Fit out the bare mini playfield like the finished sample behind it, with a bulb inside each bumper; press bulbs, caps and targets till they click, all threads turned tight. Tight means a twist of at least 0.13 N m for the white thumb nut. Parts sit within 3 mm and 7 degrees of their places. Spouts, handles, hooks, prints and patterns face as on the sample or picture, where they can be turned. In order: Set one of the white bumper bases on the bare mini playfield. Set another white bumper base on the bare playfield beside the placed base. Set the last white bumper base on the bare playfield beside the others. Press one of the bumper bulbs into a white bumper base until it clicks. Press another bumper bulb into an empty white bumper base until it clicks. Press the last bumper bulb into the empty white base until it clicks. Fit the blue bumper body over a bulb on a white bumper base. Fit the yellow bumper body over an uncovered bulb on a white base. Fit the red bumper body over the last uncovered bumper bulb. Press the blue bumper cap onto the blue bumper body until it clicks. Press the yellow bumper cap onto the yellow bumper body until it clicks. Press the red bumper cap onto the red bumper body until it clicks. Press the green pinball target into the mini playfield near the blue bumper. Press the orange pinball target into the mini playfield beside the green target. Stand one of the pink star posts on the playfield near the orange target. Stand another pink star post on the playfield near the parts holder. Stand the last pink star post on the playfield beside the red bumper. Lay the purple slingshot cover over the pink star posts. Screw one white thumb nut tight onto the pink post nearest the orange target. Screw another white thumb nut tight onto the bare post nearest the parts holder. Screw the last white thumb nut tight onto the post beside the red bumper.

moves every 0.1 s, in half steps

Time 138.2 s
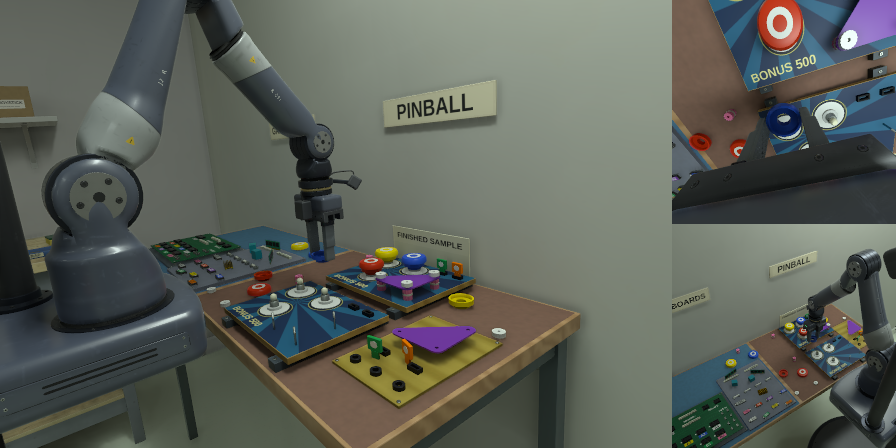C513 R491562445500600501558501419044e451435416

R503500399
R503508410
R501516425
R501522451
R500522474
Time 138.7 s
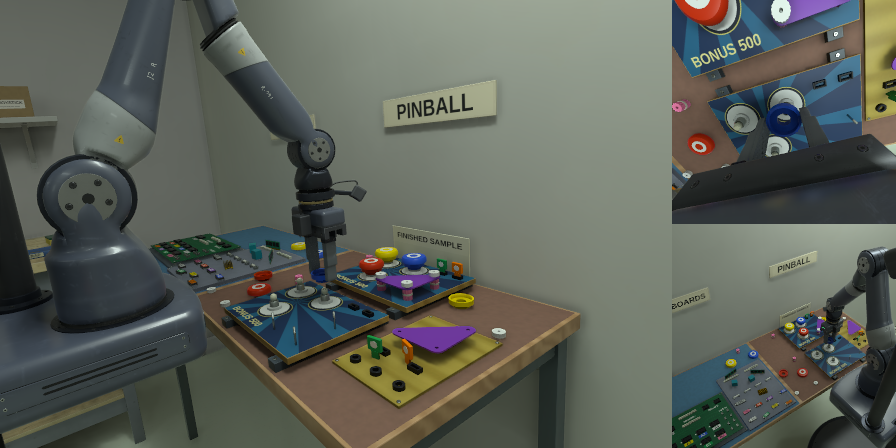C513 R492566426500600501558501419044e453434406

R499514491
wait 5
R500500500
hold
hold
hold
R498514499
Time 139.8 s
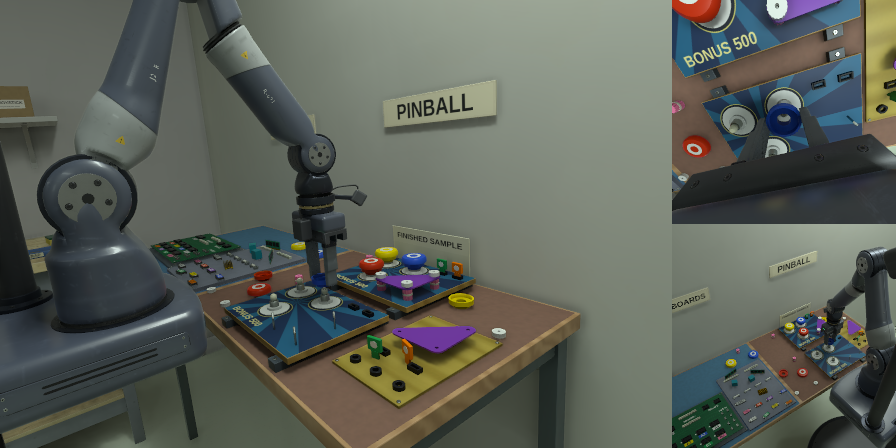C513 R492567425500600500558501419044e455434407

R498528499
R500530500
R500524500
R500518500
R499512497
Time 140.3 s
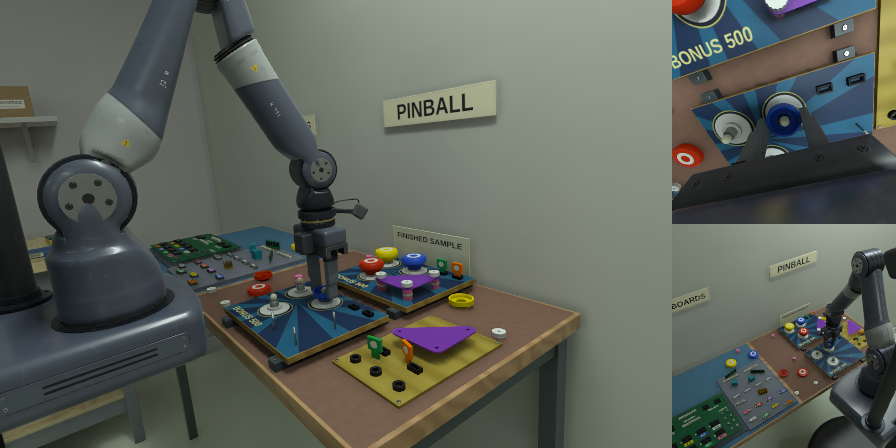C513 R492574425500600500558500419044e460438410

R499508497
hold
hold
R499504497
R499500497
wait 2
R501502498
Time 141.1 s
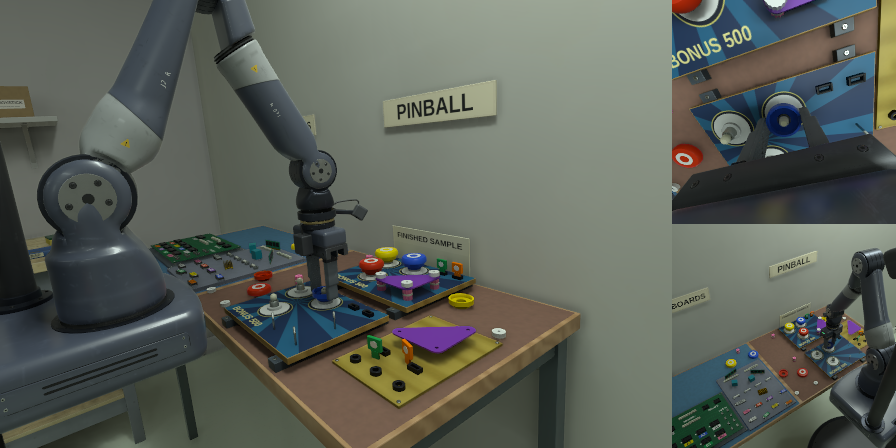C513 R492574425500600500558501419044e460438409

R501506498
hold
R498502499
hold
hold
R498502499500500500510
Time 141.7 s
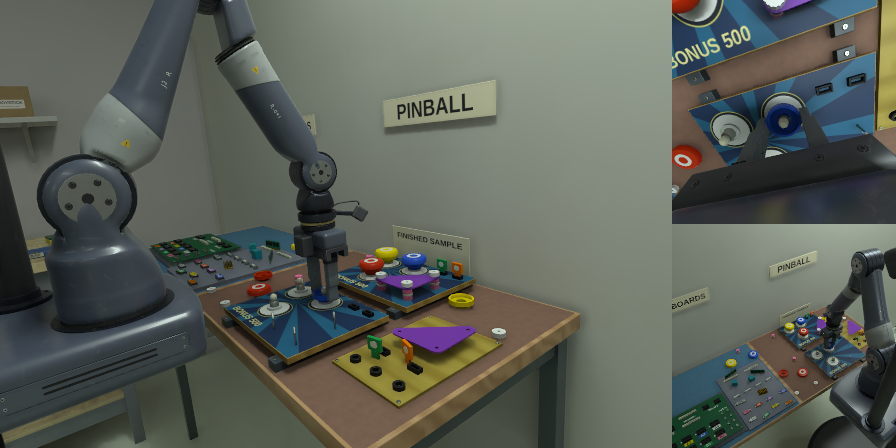C513 R492574425500600501558501419044e461438410

R498502499500500500509
hold
hold
hold
hold
R500486500
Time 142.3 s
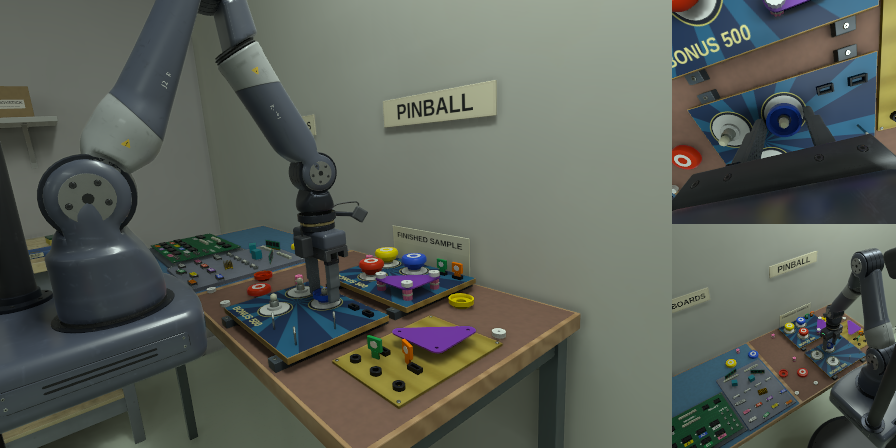C513 R491575425500600500558501419053e461439410

R503472499500502500504
R516468498500512500500
R534474497500524500500
R555478497500530500500
R572482498500532500500
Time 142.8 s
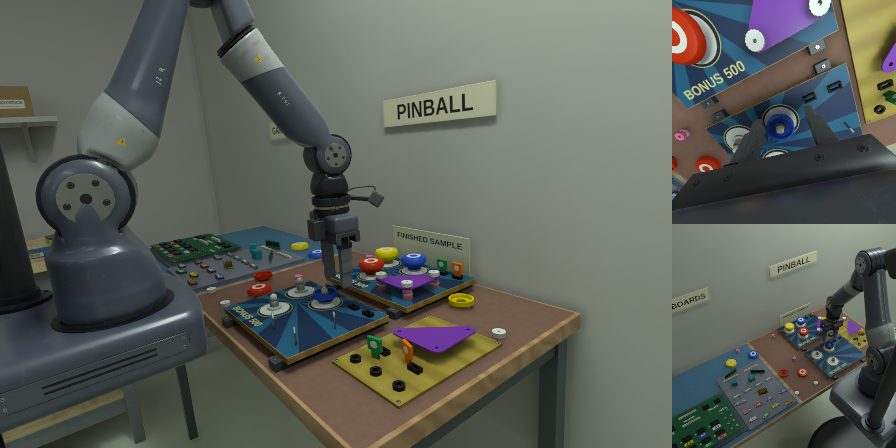C513 R499568425500600501545501411057e459437407

R581486497500534500500
R583488498500534500500
R585490498500536500500
R583492498500538500500
R583494498500538500500
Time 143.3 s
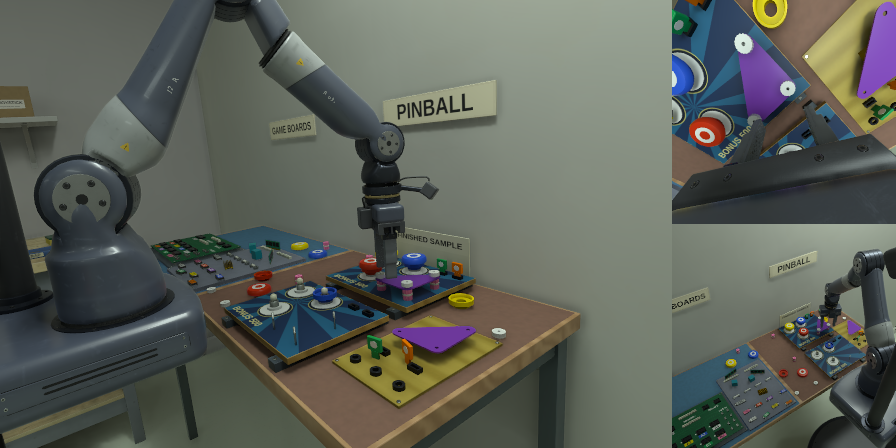C513 R524565424499600501510501400057e468443406

R586494497499538497500
R584498496499536497500
R583500498500538500500
R583506498500538500500
R577510497501536498500
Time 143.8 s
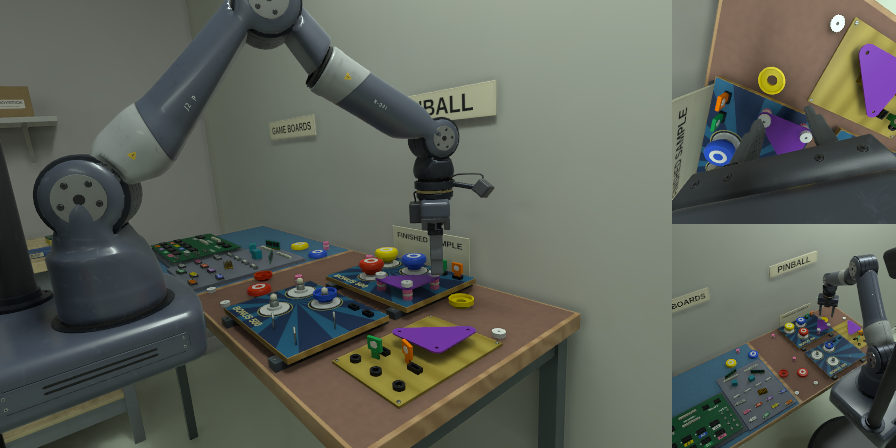C513 R547565424499600500475500403057e481454406

R562516497501536498500
R545522497501536498500
R524530499501534498500
R509536499500532500500
R502532501500530500500
